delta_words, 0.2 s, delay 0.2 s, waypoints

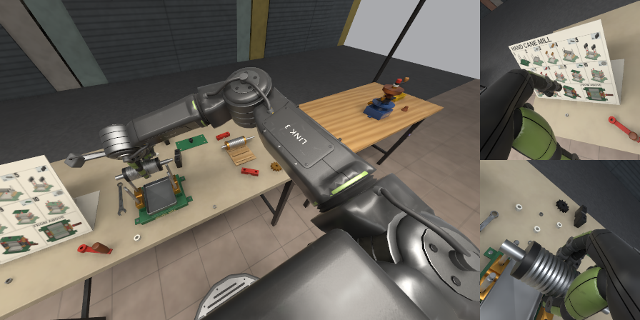R -328 428 352, -1 100 0, -49 0 87, 41, tips 16 19 124, 24 75 125, 6 75 125, -10 43 56, -22 41 51. L -477 266 107, 0 100 0, 88 0 -47, 96, tips 15 10 123, 24 -103 125, 6 -104 125, -10 -40 66, -21 -40 59. Base. Head -28 47. Camera 1418, 0 73 68, 100 0 0

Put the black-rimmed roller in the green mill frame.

R left 1 down 4 near 1 close 15t504540485i498478494m499478492r500500500l500500500 L right 0 tipaway 0i499500500m500500500r500500500l500500500 B500501500
